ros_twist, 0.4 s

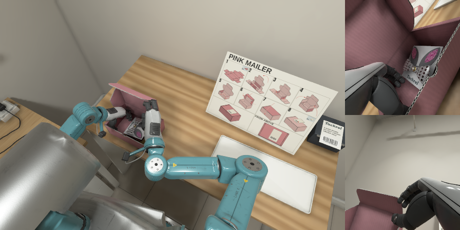R 479 32 250, 70 53 -48, 64 -17 75, 26, tips 15 26 124, 21 67 125, 4 67 125. L 517 194 40, 4 4 -100, -85 53 -1, 61, tips 15 -9 124, 21 -85 125, 4 -85 126. Base. Camera 89 -201 873, 52 18 -83, 24 -97 -6

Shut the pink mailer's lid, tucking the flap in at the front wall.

right_twist: {linear: {x: -0.035, y: -0.025, z: -0.082}, angular: {x: 0.11, y: 0.70, z: -0.04}}
right_gripper: {position: 0.027}
right_thumb: {thumb_x: 0.000, thumb_y: 0.000, thumb_z: 0.000}
right_index: {index_x: 0.000, index_y: 0.000, index_z: 0.000}
right_middle: {middle_x: 0.000, middle_y: 0.000, middle_z: 0.000}
left_twist: {linear: {x: -0.075, y: 0.022, z: 0.191}, angular: {x: -0.09, y: 0.11, z: -0.30}}
left_gripper: {position: 0.068}
left_thumb: {thumb_x: -0.001, thumb_y: 0.009, thumb_z: 0.000}
left_index: {index_x: 0.001, index_y: -0.006, index_z: 0.000}
left_middle: {middle_x: 0.000, middle_y: -0.006, middle_z: 0.000}
cmd_vel: {linear: {x: 0.000, y: 0.000}, angular: {z: 0.000}}
